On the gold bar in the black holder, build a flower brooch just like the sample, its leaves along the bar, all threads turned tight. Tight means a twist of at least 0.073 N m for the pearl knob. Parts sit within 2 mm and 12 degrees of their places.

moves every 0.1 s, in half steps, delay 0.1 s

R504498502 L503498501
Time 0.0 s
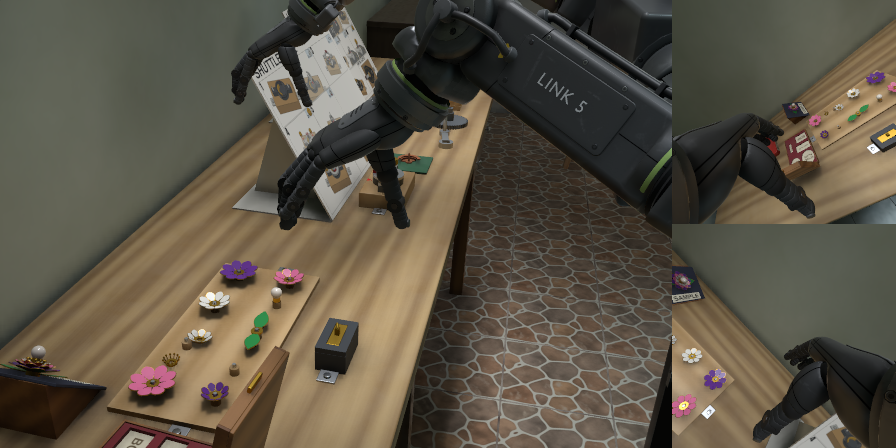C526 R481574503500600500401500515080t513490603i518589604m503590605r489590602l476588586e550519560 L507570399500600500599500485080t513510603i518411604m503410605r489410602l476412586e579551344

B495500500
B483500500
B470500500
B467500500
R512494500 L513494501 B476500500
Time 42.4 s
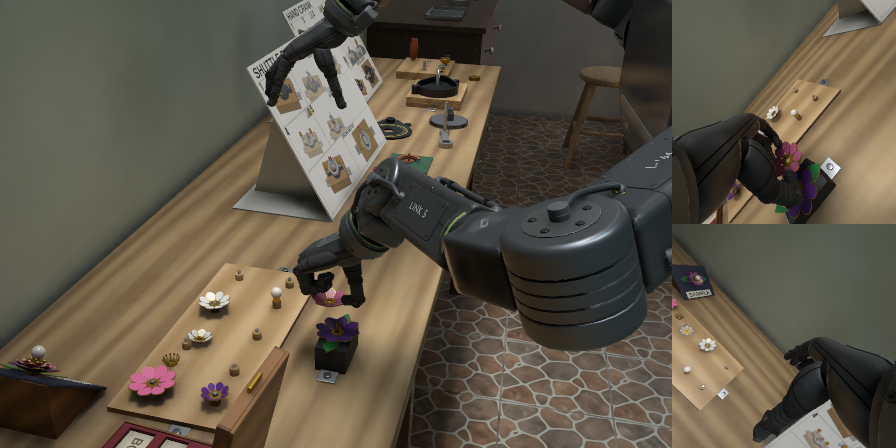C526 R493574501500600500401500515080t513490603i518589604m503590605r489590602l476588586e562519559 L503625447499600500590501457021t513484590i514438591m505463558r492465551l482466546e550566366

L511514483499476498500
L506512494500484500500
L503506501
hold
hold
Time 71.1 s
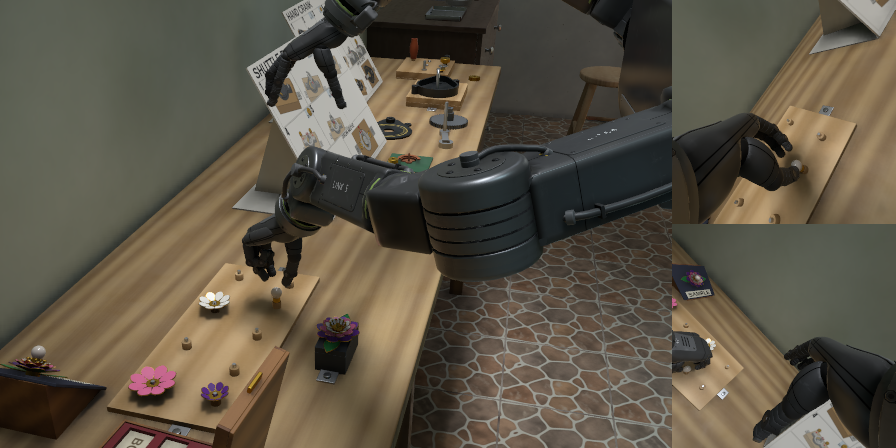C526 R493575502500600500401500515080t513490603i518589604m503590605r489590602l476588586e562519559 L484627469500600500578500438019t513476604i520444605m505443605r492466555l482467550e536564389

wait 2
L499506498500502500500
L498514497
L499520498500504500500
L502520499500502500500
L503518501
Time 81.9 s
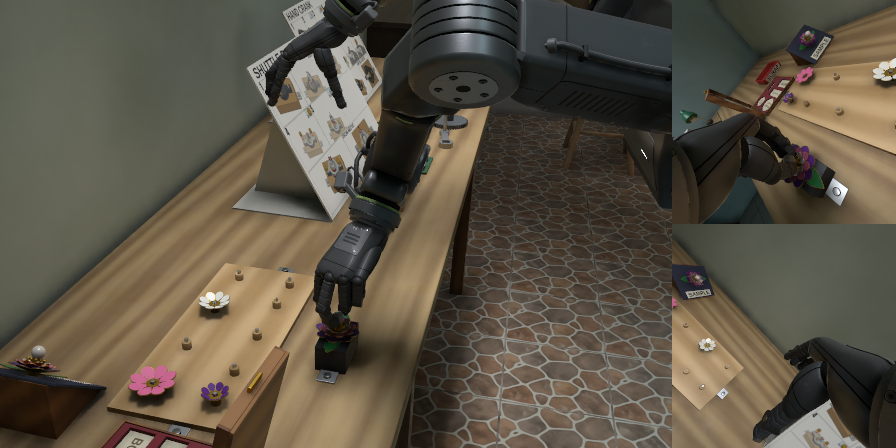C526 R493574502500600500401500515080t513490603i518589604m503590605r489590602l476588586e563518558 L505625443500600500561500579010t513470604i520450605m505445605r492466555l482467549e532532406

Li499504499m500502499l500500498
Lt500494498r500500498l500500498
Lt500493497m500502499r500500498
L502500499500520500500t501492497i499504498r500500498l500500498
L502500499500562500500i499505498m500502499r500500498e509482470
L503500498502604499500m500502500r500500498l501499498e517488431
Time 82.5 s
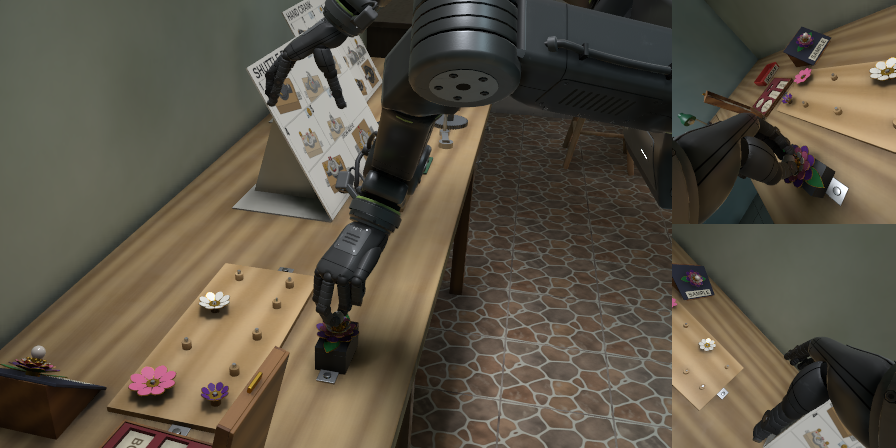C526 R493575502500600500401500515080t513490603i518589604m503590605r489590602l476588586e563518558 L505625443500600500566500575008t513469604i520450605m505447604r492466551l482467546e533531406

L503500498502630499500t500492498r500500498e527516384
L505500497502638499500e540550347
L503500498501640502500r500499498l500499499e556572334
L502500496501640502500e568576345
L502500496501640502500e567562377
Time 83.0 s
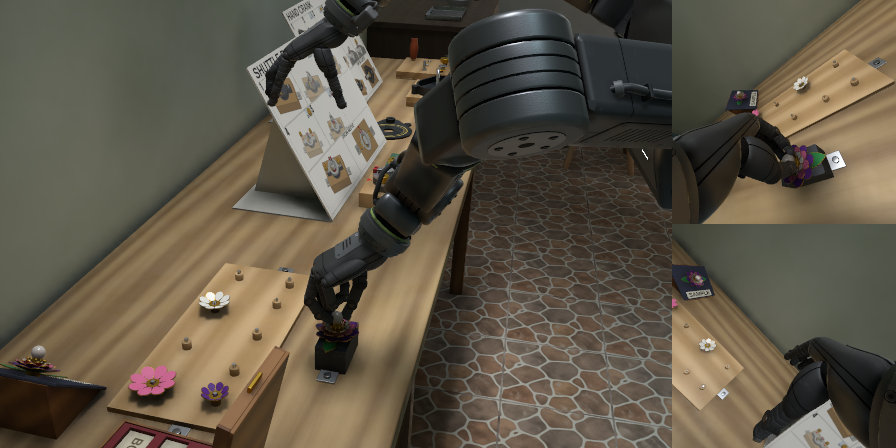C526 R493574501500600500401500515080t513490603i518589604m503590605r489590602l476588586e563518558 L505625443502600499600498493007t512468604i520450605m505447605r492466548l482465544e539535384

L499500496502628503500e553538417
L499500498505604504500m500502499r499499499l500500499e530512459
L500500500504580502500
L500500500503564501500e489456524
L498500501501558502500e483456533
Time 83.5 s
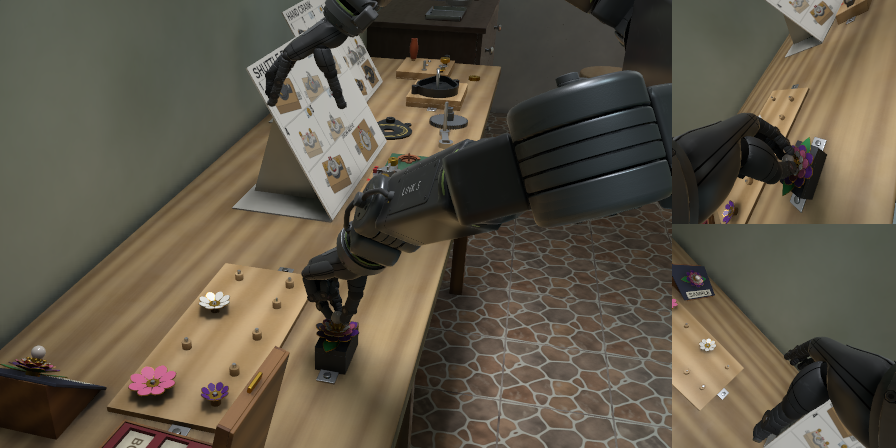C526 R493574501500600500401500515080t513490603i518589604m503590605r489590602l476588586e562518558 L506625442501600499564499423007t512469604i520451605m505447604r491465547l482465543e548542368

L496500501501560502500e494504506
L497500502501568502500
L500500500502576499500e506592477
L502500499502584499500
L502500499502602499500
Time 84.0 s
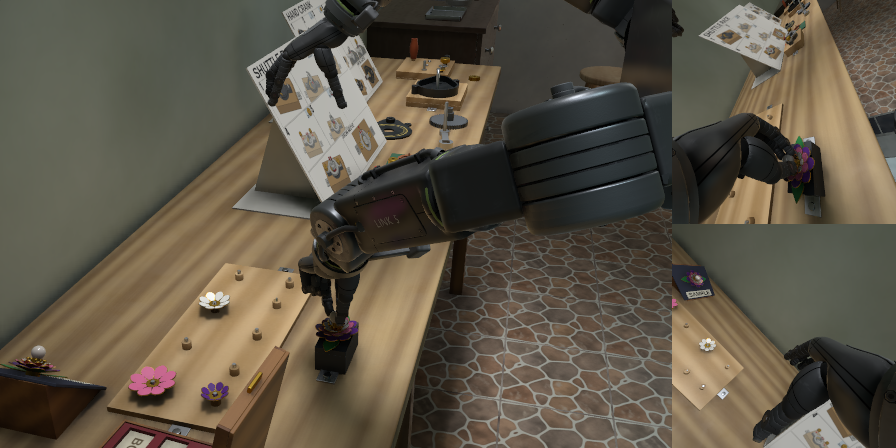C526 R494574501500600500401500515080t513490603i518589604m503590605r489590602l476588586e563518558 L505625442500600498521498402007t512469604i520451605m505447604r491465547l482465543e547544368

L501500502502620499500
L502500503503634498500e446538578
L502500503503632498500t501495498i500503499
L503498505503604498500t500498500i500501500m500501500e453510581
L503498505t499500500i500499500m500499500
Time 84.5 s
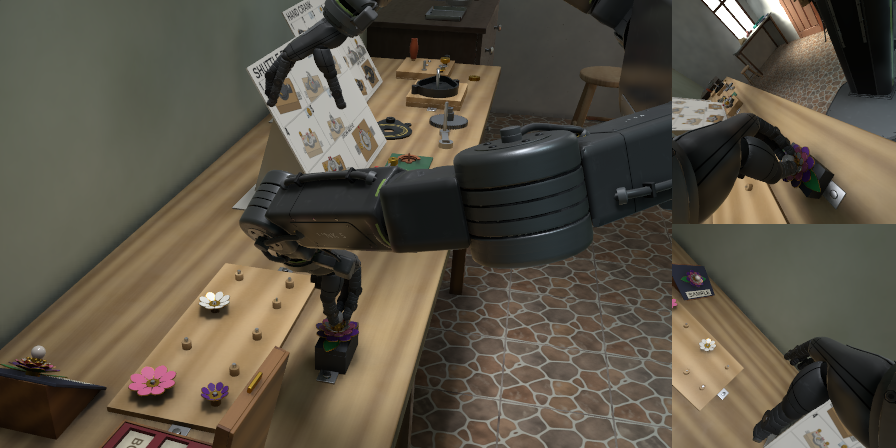C526 R493575501500600500401500515080t513490603i518589604m503590605r489590602l476588586e562518558 L505625442500600500434500425008t513469604i520451605m505447604r491465547l482465543e539555380

L504496502500486500500t499501500i500498500m500498500
L504498502498422501500t499501499i500497500m500497500e530490447
L503496501500380500500t499501499i500497500m500496500
L503496501500368500500m500498500e549468425
Re496506501 L503494501503370501500t500501500m500501500
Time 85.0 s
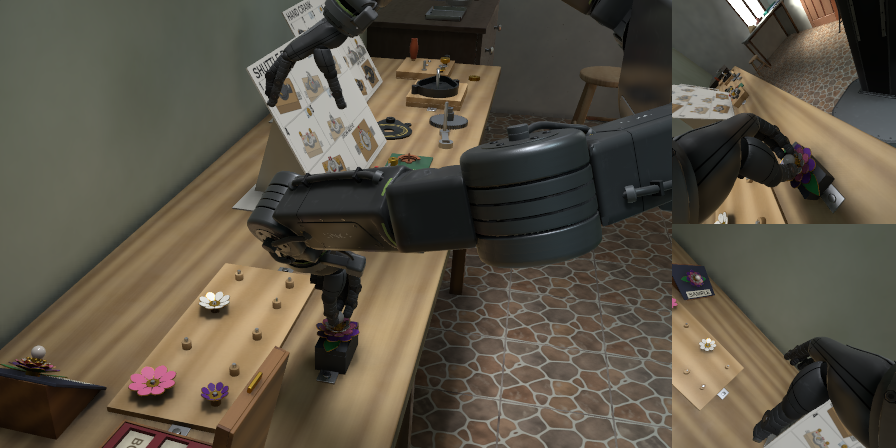C526 R493575501500600500401500515080t513490603i518589604m503590605r489590602l476588586e563518558 L505625442499600499464499407014t512472604i520448605m505444604r491465547l482465543e542554375

L502496503503378501500t500503500m500503500r500500501l500500501e528432467
L502496503504394502500i500499500r500500503l500501503
L505494504504412502500t500503500e500424512
L508494504504426499500e502468503
L508496504503432498500r500500502l501501502e513526480
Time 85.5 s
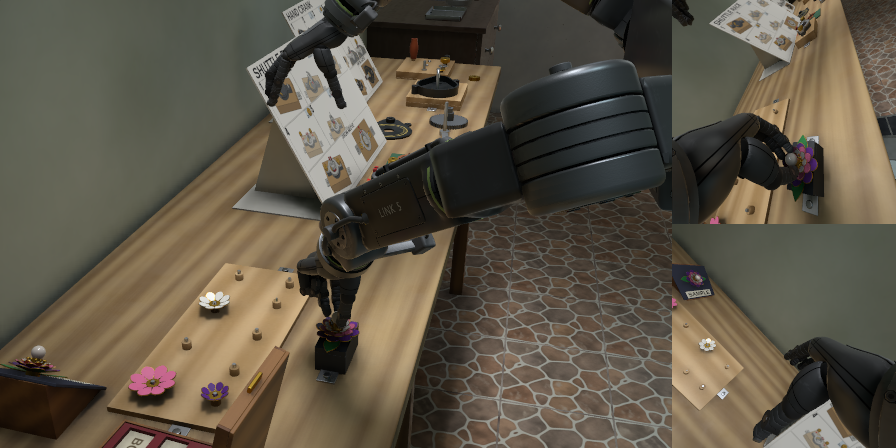C526 R493574502500600500401500515080t513490603i518589604m503590605r489590602l476588586e562519559 L505625442500600499542499409016t512475604i520446605m505446604r491465550l482466545e547540369

L505500504502420499500m500499501l501501502e516572470
L500498500499396503500l501501503
L496496498501374504500r500500502
L496494501501362504500e465546542
L497496502501358504500l500500501e443518573
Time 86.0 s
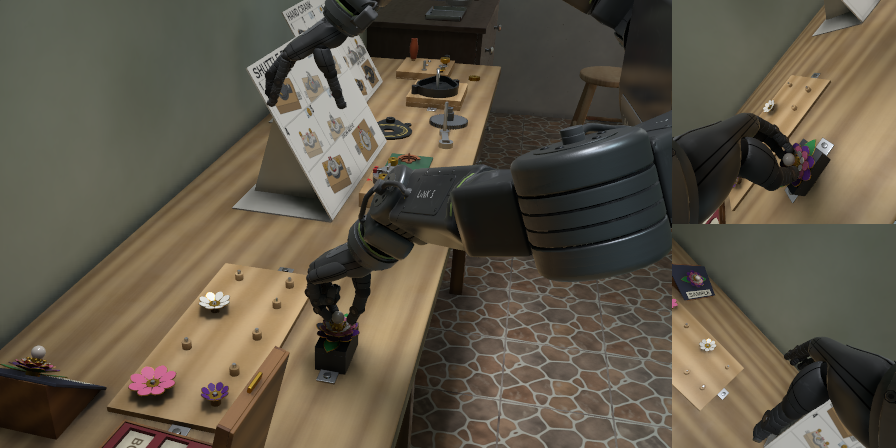C526 R493574501500600500401500515080t513490603i518589604m503590605r489590602l476588586e562519558 L506625442502600499591498458017t512476604i520446605m505445605r491465552l482467548e549550365

L499498506499358503500r500500501e424482607
L502498506498360501500m501500500r500500501l500500501e419420649
L501498502497360502500e427386677
L499494496494378502500t500496500i500504500m500502500r500501502l500500501e451390666
L498492494494408502500m500501500e476424624
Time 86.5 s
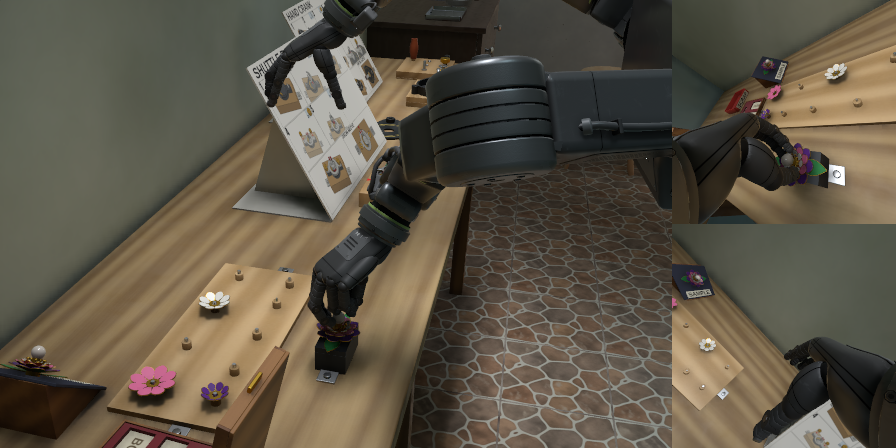C526 R493575501500600500401500515080t513490603i518589604m503590605r489590602l476588586e562519558 L506625443501600503584498554017t512475604i520446605m506445605r491465554l482467550e536544388

L501494497496444501500m500499500e490460576
Lt500496500i500504500m500499500
L501500497i500504500e499486527
L501502497t501500500i500502500e500486522
L502502499t501497499m500502500e500486519
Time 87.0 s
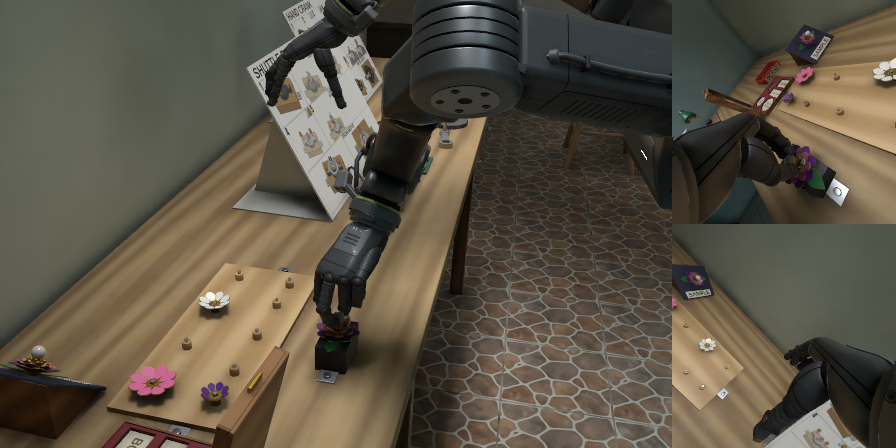C526 R493574502500600500401500515080t513490603i518589604m503590605r489590602l476588586e562519558 L505625442500600501562500579011t512472605i520451605m505445605r492466555l482467550e532533404

Lt501495498m500502499r500500498l501500498
Li499502499m500503499
Lt500496499r500500497
Lt500496499i499503499l500500498
Lr500500498
L502500499500506500500t500494499m500502500r500500498l500500498
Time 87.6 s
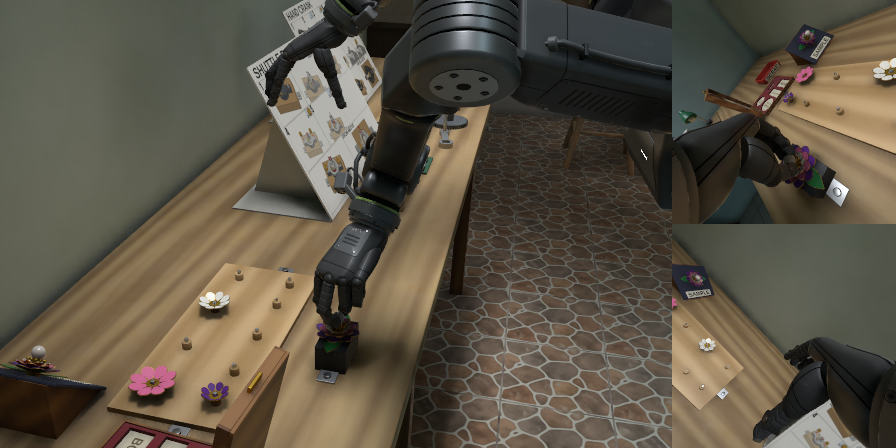C526 R493575502500600500401500515080t513490603i518589604m503590605r489590602l476588586e562519558 L505625443500600500562500579009t513471604i520451605m505448604r492466552l482467547e533531406

L502500499500544500500t500493498i499504499r500500498l501499498
L502500499500588500500t501492498r500500498
L503500498500622500500m500502499r500500498l500499498e522508402
L504502499500636500500r500499498e533538361
L503502498501640502500t500493498l500500498e549566338
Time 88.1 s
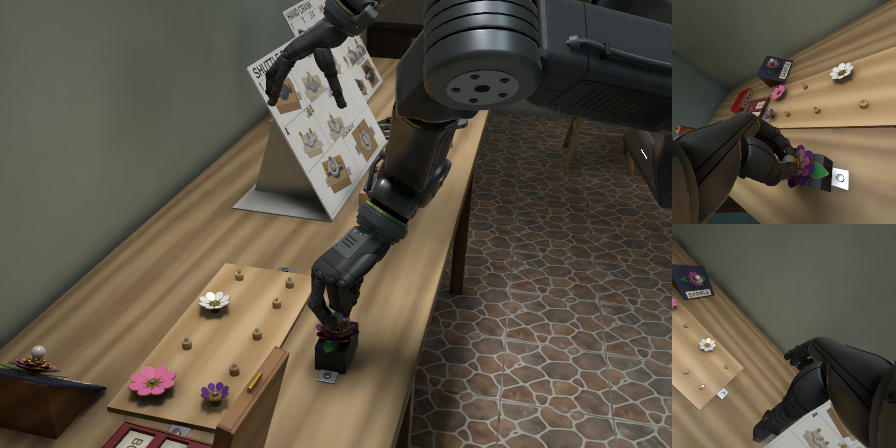C526 R494574502500600500401500515080t513490603i518589604m503590605r489590602l476588586e562519558 L505625443501600500592499540008t513470604i520451605m505448605r492466549l482466545e534530399

L503500498501640502500e563572344
L502500496501640502500e570568363
L502500496501636502500r500499499l500499499e559548404
L501500497504614502500e541526442
L501500497504588502500
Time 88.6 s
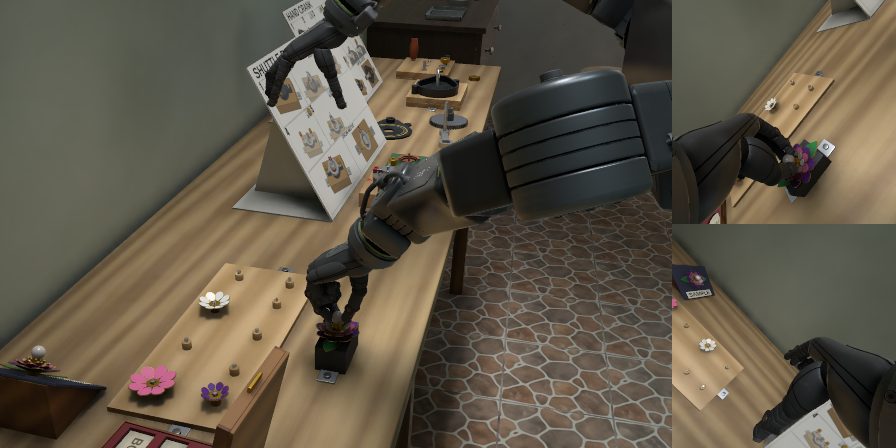C526 R493574501500600500401500515080t513490603i518589604m503590605r489590602l476588586e562519558 L506625442502600498583498444008t512470604i520450605m505448604r492465548l482466543e546542370

L500500500504568502500
L500500500503560501500e485452529
L497500499501560502500e487480520
L497500499501564502500e501542490
L498500501501572502500e506586477
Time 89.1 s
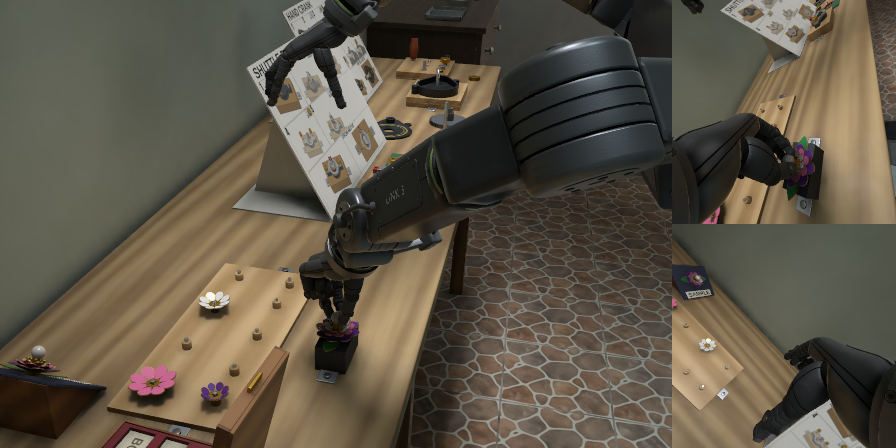C526 R493574502500600500401500515080t513490603i518589604m503590605r489590602l476588586e562519558 L505625442500600499545499411008t512470604i520451605m505448604r492464548l482465543e547537370

L502500499502578499500
L502500499502594499500
L503500501502614499500
L503500501502630499500e451548568
L502500503502636499500t500494498r500499499e441524592
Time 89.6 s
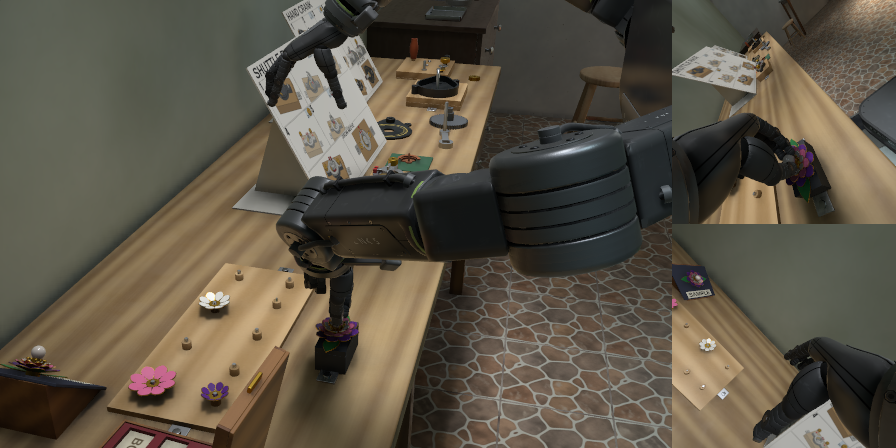C526 R493574501500600500401500515080t513490603i518589604m503590605r489590602l476588586e562518558 L505625442499600499480499402008t512470604i520451605m505448604r492464548l482465543e546552369

L502498503502616499500t500497499i500502499m500501499
L502498503501582497500t500501500i500499500m500499500r500501500
L504498502499514498500r500501501
L504496502500446500500t500501500i500498500m500498500e517490467
L504496499500394500500t500502500i500497500m500497500
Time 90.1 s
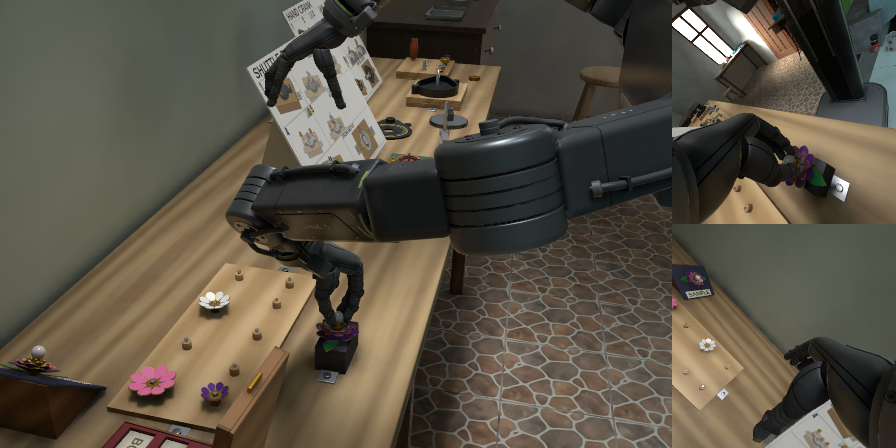C526 R493575502500600500401500515080t513490603i518589604m503590605r489590602l476588586e562518558 L505625442500600500430500428011t513472604i520450605m505447604r492465548l482465543e538555382

L504496499501370502500i500497500
Re499502498 L504496499503368501500m500500501e548466430
L501496502503376501500t500502500i500498500r500501502l500500502
L502496503503388501500t500502500r500502503l500501502e516422487
L502496503503404501500r500501505l500502505e503418508
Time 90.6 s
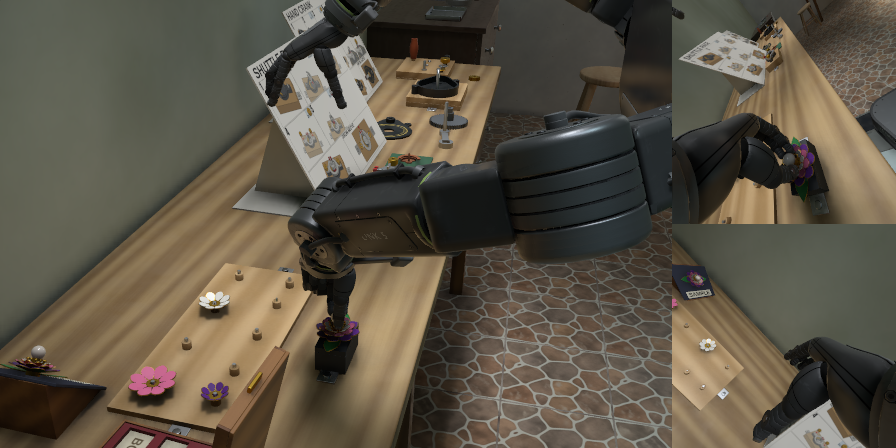C526 R493574501500600500401500515080t513490603i518589604m503590605r489590602l476588586e562518558 L505625442500600498520498402016t513475604i520446605m505446605r492466549l482465544e547546368

L507494503503420501500e501444509
L508494504504430499500t500501500m500499500l500500503e509502489
L506498506503428501500r500500502l500500502e516556473
L501500502501406502500r500500502l501500502e515586471
L496496498499382503500
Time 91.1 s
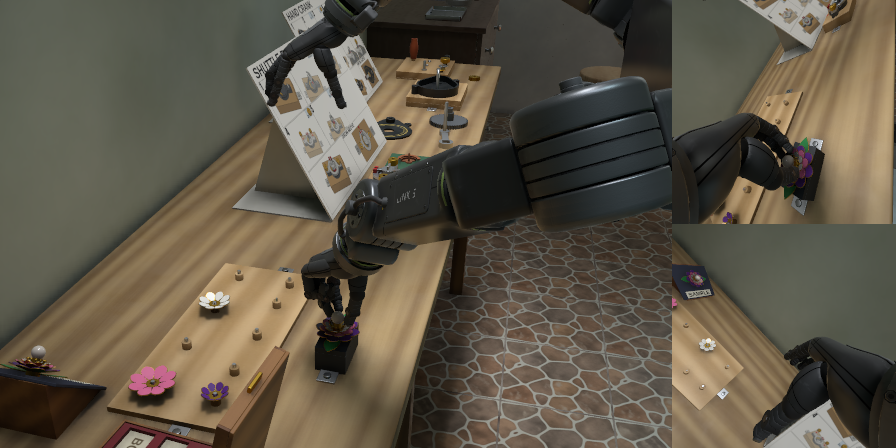C526 R493574502500600500401500515080t513490603i518589604m503590605r489590602l476588586e562518558 L506625443501600499565499424018t512476604i520446605m505445605r492466554l482467548e549542367

L494494499501364504500e475556528
L497494502501360504500e451530561
L499496506501358504500e432500593
Re499502498 L502500506498360501500e420442634
L502498503498360501500r500500501e422392669
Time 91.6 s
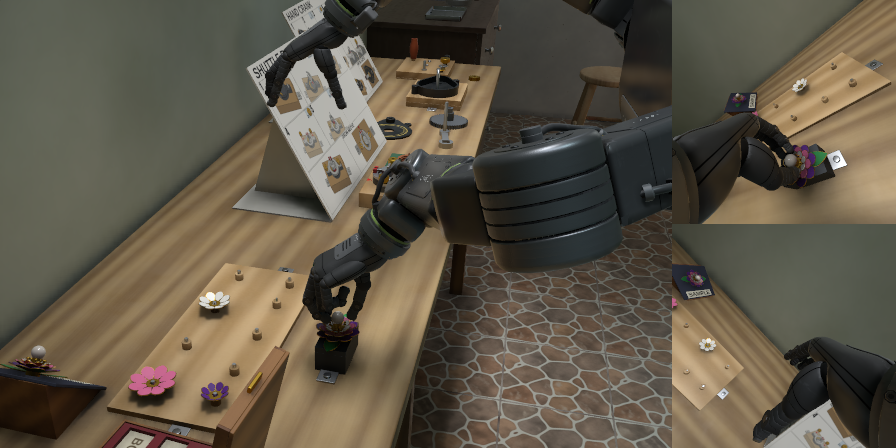C526 R493575501500600500401500515080t513490603i518589604m503590605r489590602l476588586e562518558 L505625443501600501600499510018t512476604i520446605m505445605r492466555l482467549e544553372

L499496498496368501500t500497500i500503500m500503500e441382675
L498492494494394502500t500495500i500505500m500501500e467410639
L499492496494430502500m500499500e485448594
L501496497496464501500t500496500i500505500m500499500e494472557
L501500497497484499500t500496500i500505500m500499500
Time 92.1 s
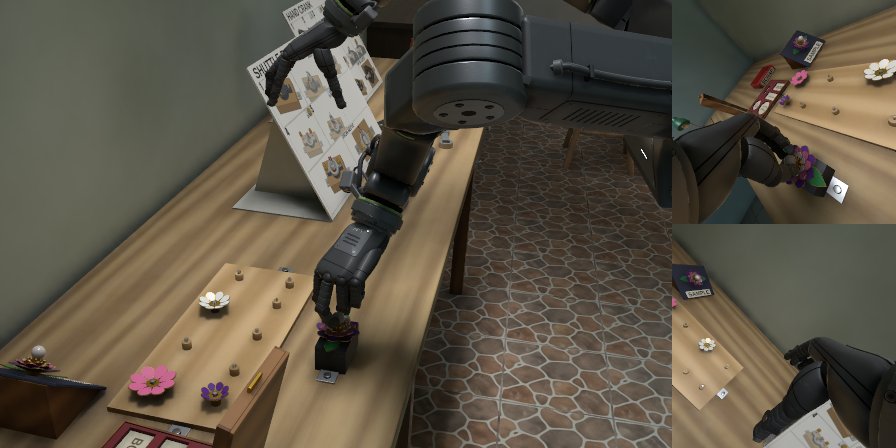C526 R493575502500600500401500515080t513490603i518589604m503590605r489590602l476588586e562518558 L505624443500600501565499576012t513472604i520450605m505445605r492466556l482467550e533535401

L502502499t500499500e499486524
Lt500496498i499502499m500502499r500500499e500486519
Lt501495498r500500497l500500498
L502502499t501493498i499503499m500504499
Lt501494499l500500498
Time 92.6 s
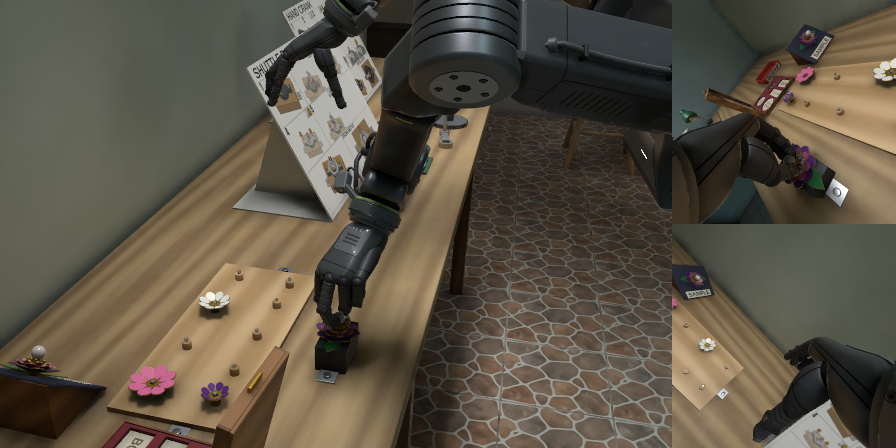C526 R493575502500600500401500515080t513490603i518589604m503590605r489590602l476588586e563518558 L505625443500600500561500579009t512471604i520451606m505447604r492466554l482467549e533532406

Li500504499r500500498l500500498
Lt501494498i499505498r500500498
Lt501492498m500502500r500500498l500500498
L503502498500528500500t501491497i499505498m500503499r500500498
L503500498500572500500r500500498l500499498
L503502498500612500500r500500498e518496421
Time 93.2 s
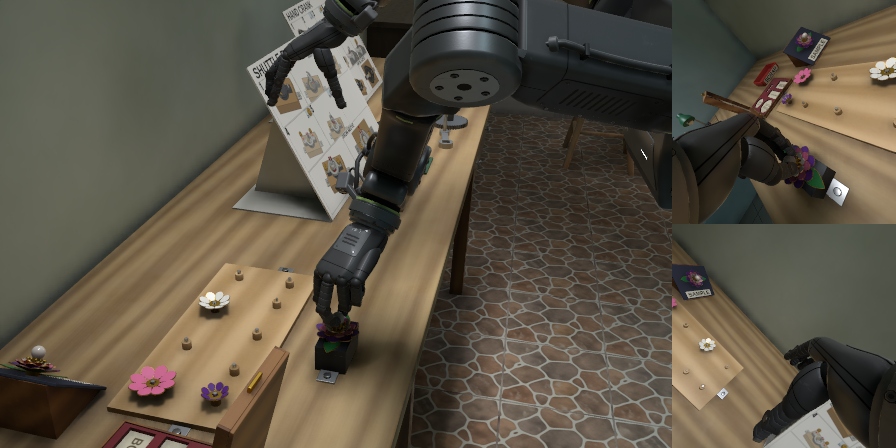C526 R493575502500600500401500515080t513490603i518589604m503590605r489590602l476588586e563518558 L505625443500600500567500574007t513470604i520452605m505449605r492466550l482467545e533531406

L503502498500632500500r499499498e529524376
L504502499500640500500e544554344
L503500498501640502500l500499499e560572336
L502500496501640502500e570572351
L502502496501640502500r500499499l500499499e563556389
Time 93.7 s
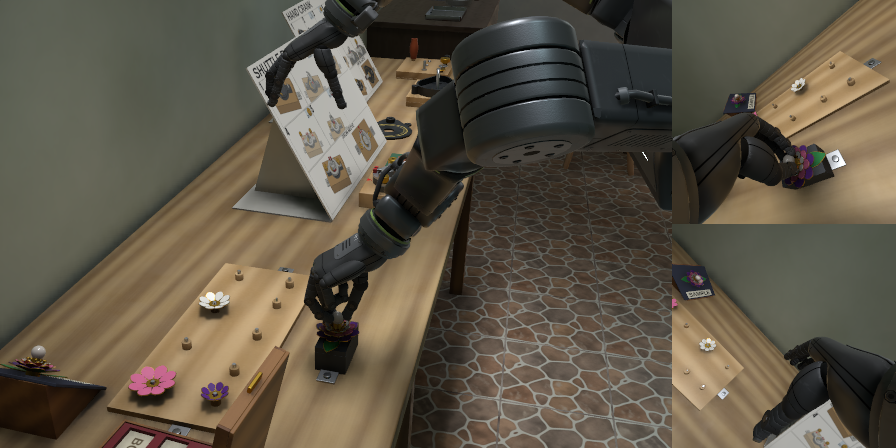C526 R493575501500600500401500515080t513490603i518589604m503590605r489590602l476588586e563518558 L505625443501600499599499489007t513470604i520452605m505448604r491465548l482466544e539536382

L502500496501624502500e548534428
L501500497504598502500
L502500499504576502500e504478499
L502500499503562501500e489456524
L500500500501558502500e484464530
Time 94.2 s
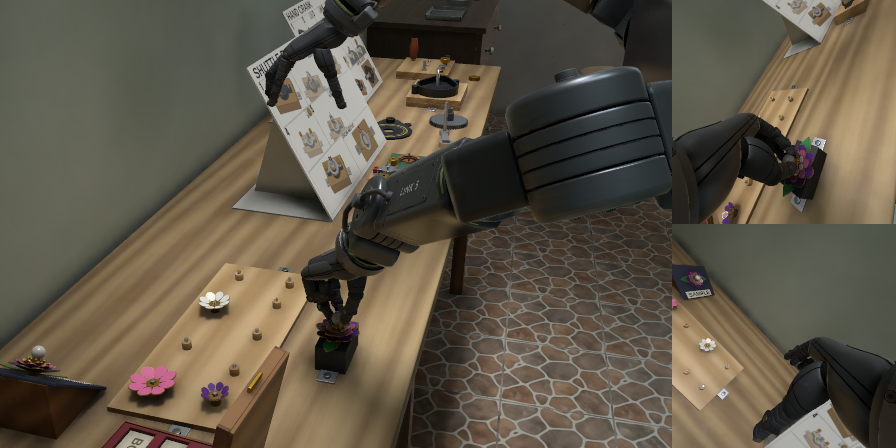C526 R493575501500600500401500515080t513490603i518589604m503590605r489590602l476588586e562518558 L506625442501600499563499422007t513469604i520452605m505448604r491464548l482465543e548541368

L497500499501560502500
L497500502501568502500e503566483
L500500500501576502500
L502500499502586499500
L502500499502604499500
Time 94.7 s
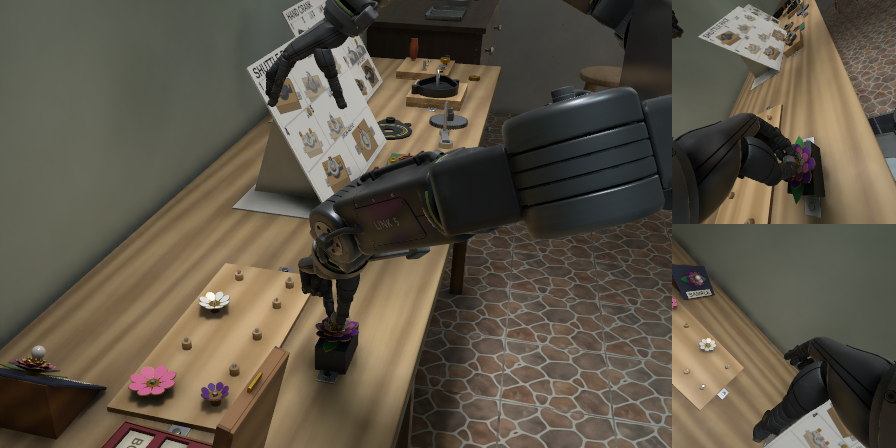C526 R494574501500600500401500515080t513490603i518589604m503590605r489590602l476588586e563518558 L505625442500600499520499402007t513470604i520452605m505449604r491464548l482465543e548544368

L503500501502622499500
L503500501503634498500e448538577
Re496506501 L503500501503630498500t501495499i499504499m500502500
L502498503502600499500t500499500i500501500m500501500
L504498502500552500500t500501500i500499500m500499500
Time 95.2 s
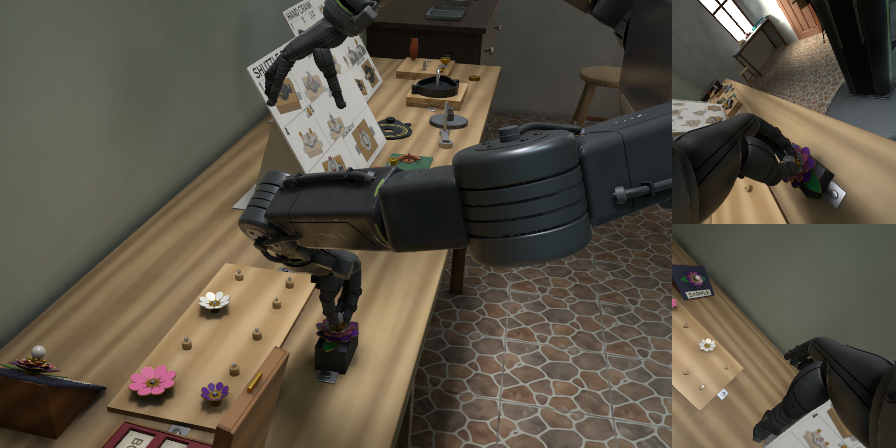C526 R493574501500600500401500515080t513490603i518589604m503590605r489590602l476588586e562518558 L505625442500600500438500422007t513470604i520452605m505449605r491464548l482465543e541555377

L504498502500480500500t500501500i500498500m500498500e503492493
L503498501500418500500t500501500i500497500m500497500
L502496499500378500500t500502500i500497500m500497500
Re498502497 L503496498500368500500i500497500e550470424
L503496501503372501500m500501500
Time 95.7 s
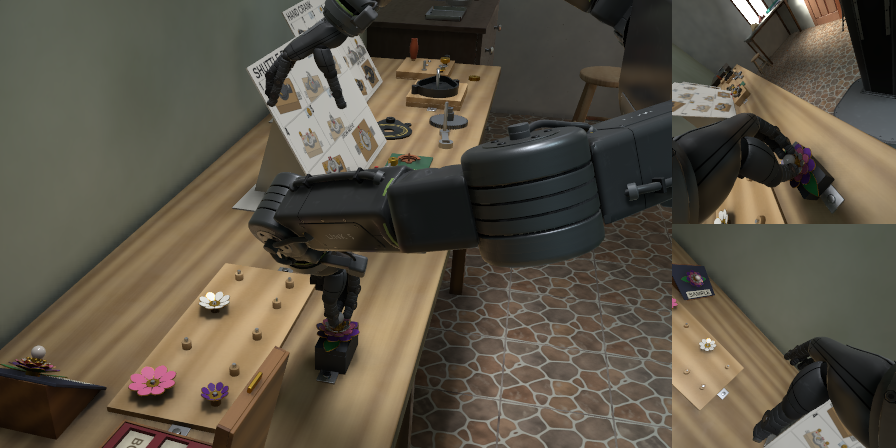C526 R493575501500600500401500515080t513490603i518589604m503590605r489590602l476588586e562518559 L505625442500600499466499406013t513473605i520449605m505446605r491464548l482465543e542553375

L502496503503380501500t500501500i500497500r500500501l500500501e525434472
L502496503504396502500
L504494502503412501500t500501500e500422512
L508494504503428501500m500499500r500500502l501502504e504472499
L508496504503434498500t500502500r500503503l500501503e513528480
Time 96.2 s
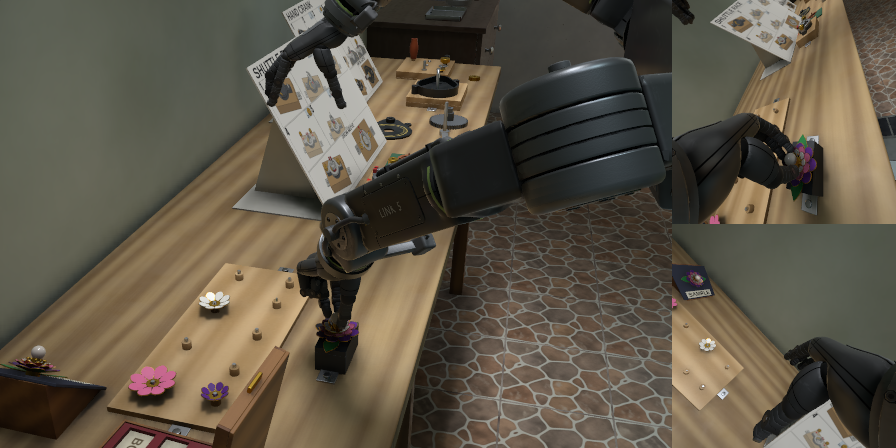C526 R493575502500600500401500515080t513490603i518589604m503590605r489590602l476588586e562518558 L505625442500600499548499412016t513474604i520445605m505447605r491465549l482465545e548539369

L505498504503422501500r500502504e518572469
L500498500501396502500l500500501
L497496499501374504500l500500501
L496494501501362504500r500500502e465548542
L497496502501360504500l500500501e445524572
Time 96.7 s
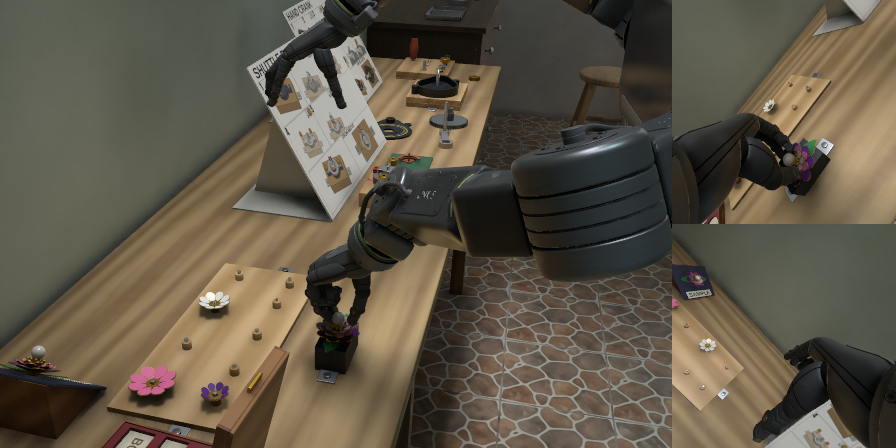C526 R493574501500600500401500515080t513490603i518589604m503590605r489590602l476588586e562518558 L506625442502600500591498458018t513476604i520445605m505446605r492467553l481466547e549550365

L501498504499360503500e424484607
L502500506498360501500r500499501e417420650
L501498502496360501500m500500501l501500501e426382678
L498494497494376502500t500495500i499505500m500499501r500500501l501501502e451386669
L499490496494408502500r500500501e475428622
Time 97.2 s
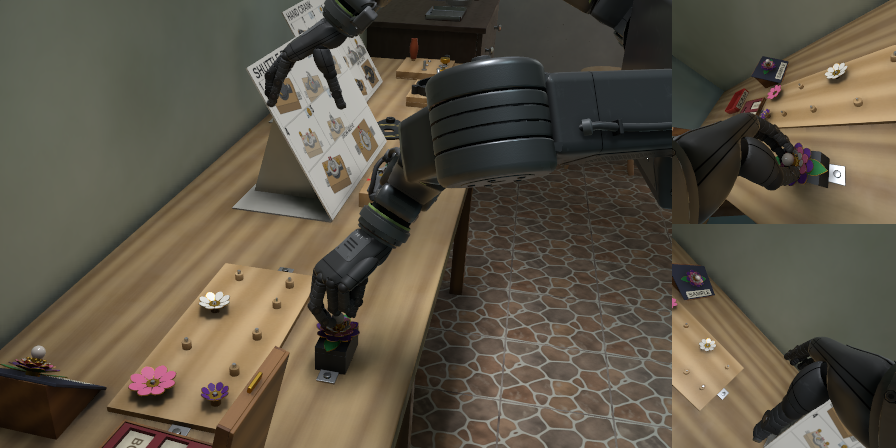C526 R493575501500600500401500515080t513490603i518589604m503590605r489590602l476588586e562518558 L506626443501600502584498554018t513476604i520445605m505445605r492466555l482466549e536544387

L501492497496444501500i500506500e490460576
L502498496t500495500i500506500e496480541
Li500506500e499486527
L502502499t500498499i500502499m500502499e500488522
L502504499t500493497i499503498m500504498r500500498l500500499e499490517
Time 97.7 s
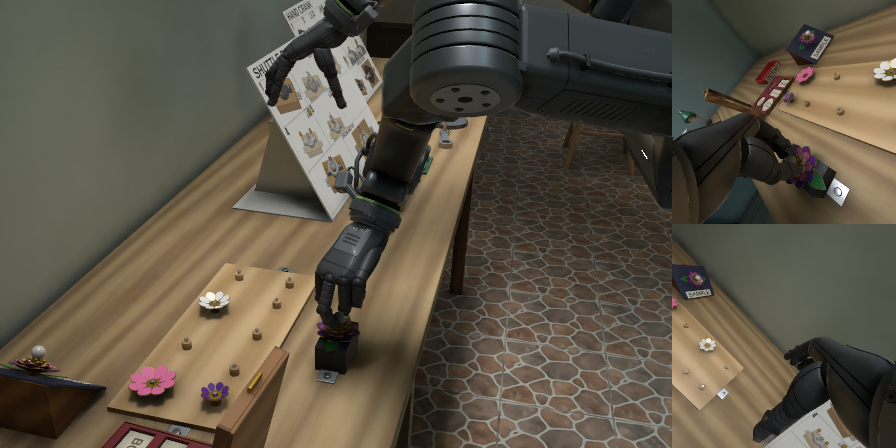C526 R493574502500600500401500515080t513490603i518589604m503590605r489590602l476588586e562518558 L505625442500600501562500579011t513472605i520452606m505445606r492466556l482467550e532533404

Lt501490496i499503498m500505498l500500498
Lr500500497l501500498
Lt501492498i499505498l501500498
Lr500500498l501500498
Lr500500498
L502500499500506500500r500500498l500500498
L502500499500544500500
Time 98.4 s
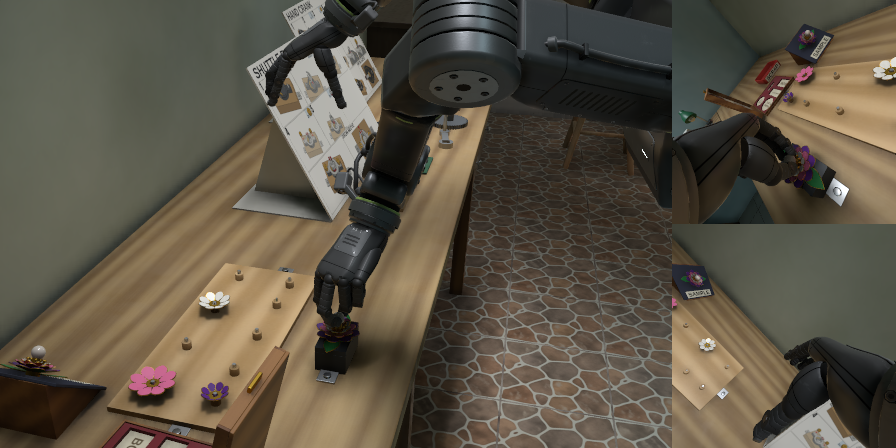C526 R493575502500600500401500515080t513490603i518589604m503590605r489590602l476588586e562518558 L505625443500600500562500579007t513470604i520452605m505449604r492466552l483467547e532531406

L501500497500588500500r500500498l500500498
L503500498500622500500e523506404
L503502498500636500500e535538360
L503502498501640502500r500499498l500499499e549566338
L502500496501640502500e565574340
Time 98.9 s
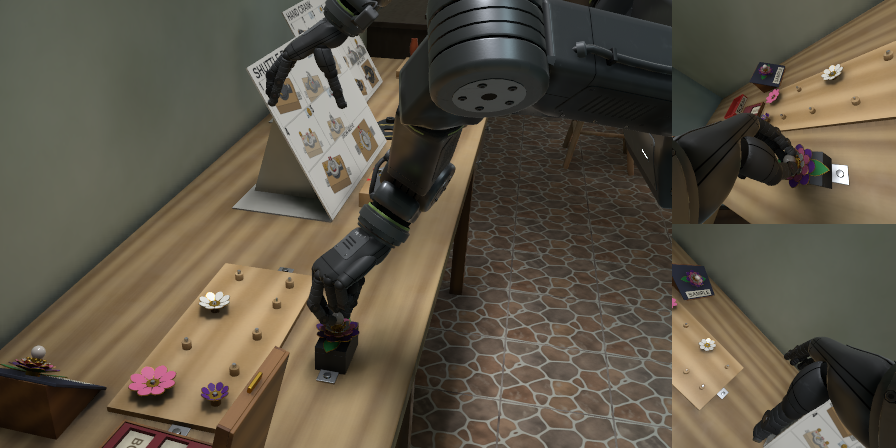C526 R494575502500600500401500515080t513490603i518589604m503590605r489590602l476588586e562518558 L505625443501600500595499531007t513470604i520452605m505448604r492467550l482467545e536532393

L502500496501640502500e570568363
L502500496501636502500e561548400
L501500497502614503500t501493498r500499499l500499499e539520443
L499500498505590504500e517494479
L500500500504570502500
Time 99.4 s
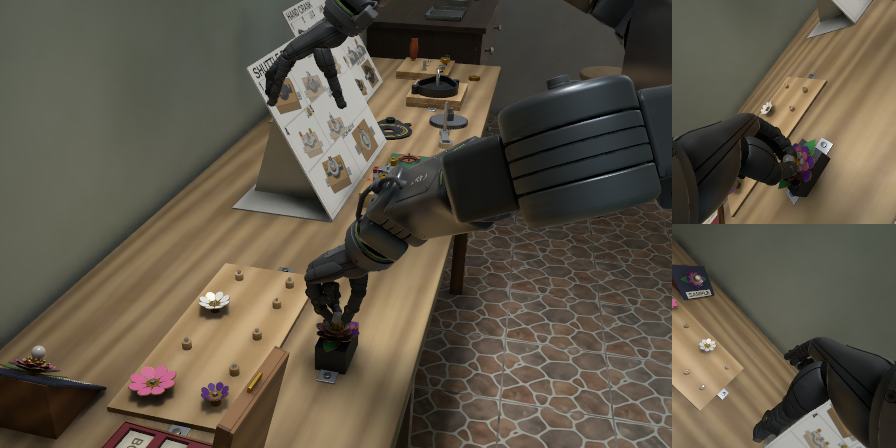C526 R493574501500600500401500515080t513490603i518589604m503590605r489590602l476588586e562518558 L506625442502600498579498438007t513469604i520451605m505448604r492466548l482466544e547543368

L500500500503560501500e485452532
L497500499501558502500e487474523
L497500502501562502500
L498500501501570502500e506584477
L502500499500578500500
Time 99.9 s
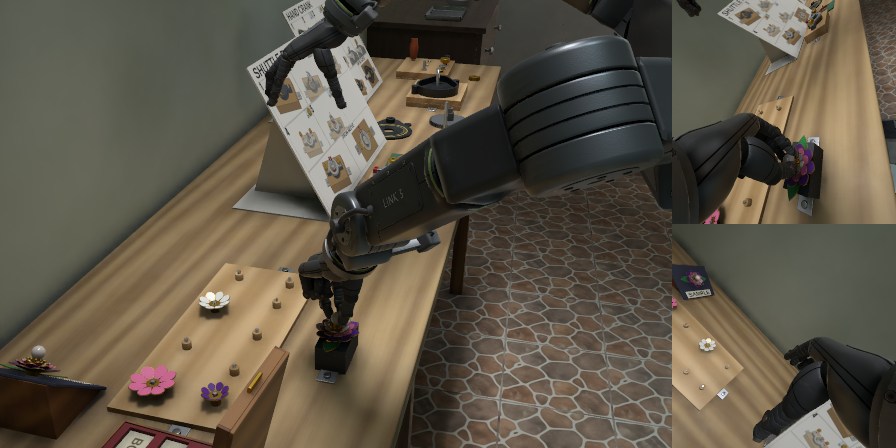C526 R493574502500600500401500515080t513490603i518589604m503590605r489590602l476588586e562518558 L505625442500600499542499409007t513469604i520452605m505448604r492465547l482465543e547538370

L502500496502594499500
L502500499502612499500
L501500502502628499500
L502500503503638498500t501494498m500503499r499499500e445532587
L504500502503620498500t500497499i499502499m500501499r500499500
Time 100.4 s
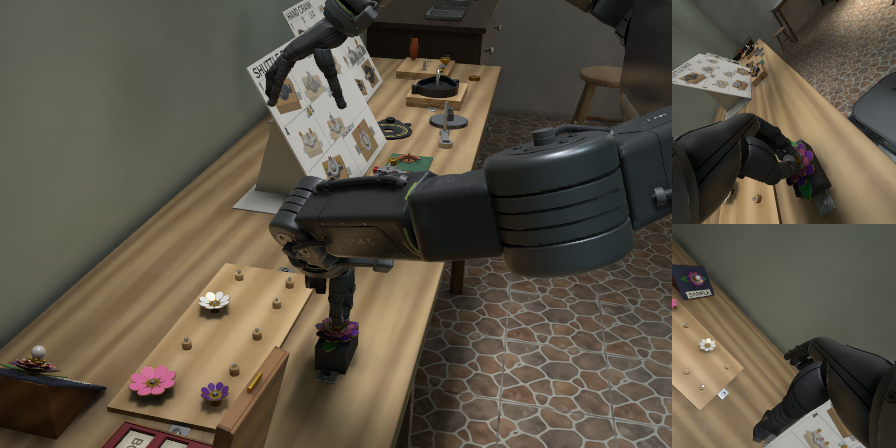C526 R493575501500600500401500515080t513490603i518589604m503590605r489590602l476588586e562518558 L505625442500600499473499404007t513469604i521451605m505448604r492465547l482465543e544554372

L504498502502588499500t500499500i500499500m500499500r500501500e459500572
L504498502500522500500t500501500r500501500
L503496501498452501500t500501500i500498500m500498501
L504496499500398500500t500502499i500497500m500497500e539486431
L502496499500372500500t500502500m500497500
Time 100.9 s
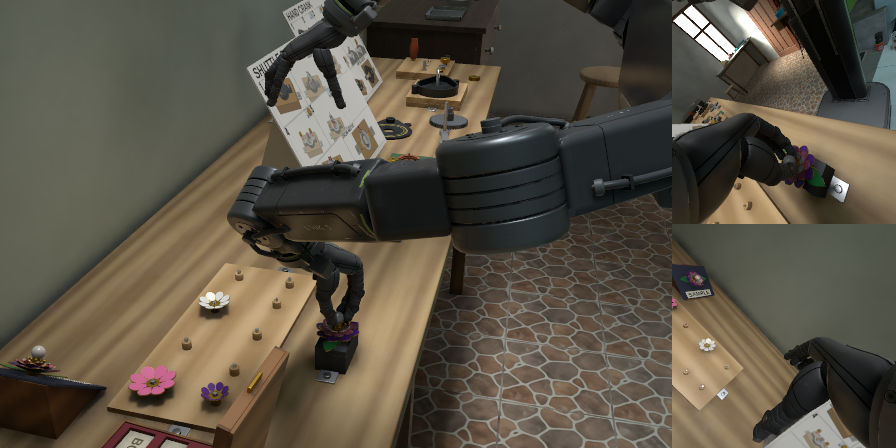C526 R493575502500600500401500515080t513490603i518589604m503590605r489590602l476588586e562518558 L505625442500600499440499420011t513472604i520450605m505447604r492465547l482465543e541554377

L503496501503368501500m500499500
L501496502501374502500t500503500i500497500m500501500r500500502l500501502e537448451
L502496503504386502500i500498500r500500503
L502494503504404502500m500502500
L507494503504420502500m500500501r500501503l501502502e499438513
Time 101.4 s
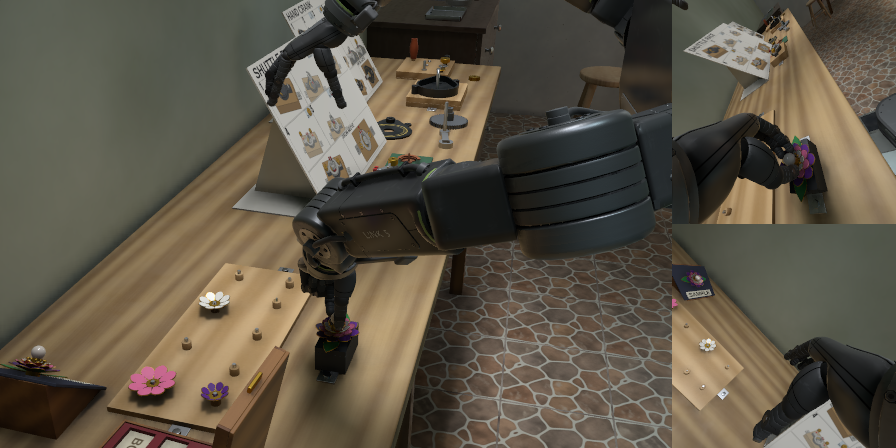C526 R493574501500600500401500515080t513490603i518589604m503590605r489590602l476588586e562518558 L505625442500600498519498402016t513474604i520446605m505446604r492465549l482466544e547546368

L508494504503430501500t499501500r500501504l501502503e507486496
L508496504502432499500e517544475
L504498502502412499500r500499503e518586469
Re497502499 L498498501501388502500r500500502l500500501e503578491
L494496499501368504500l500500501
